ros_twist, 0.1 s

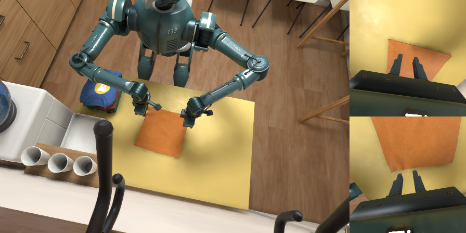R 450 -4 847, 5 5 -100, 100 -2 5, 27. L 458 215 844, 5 -8 -100, 100 -2 5, 29. Base. Camera 776 159 1796, -33 -1 -94, -19 98 6

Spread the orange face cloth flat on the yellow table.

right_twist: {linear: {x: 0.166, y: -0.007, z: 0.016}, angular: {x: -0.08, y: 0.03, z: -0.08}}
right_gripper: {position: 0.027}
left_twist: {linear: {x: 0.175, y: -0.007, z: 0.018}, angular: {x: 0.08, y: 0.05, z: -0.09}}
left_gripper: {position: 0.029}
cmd_vel: {linear: {x: 0.000, y: 0.000}, angular: {z: 0.00}}
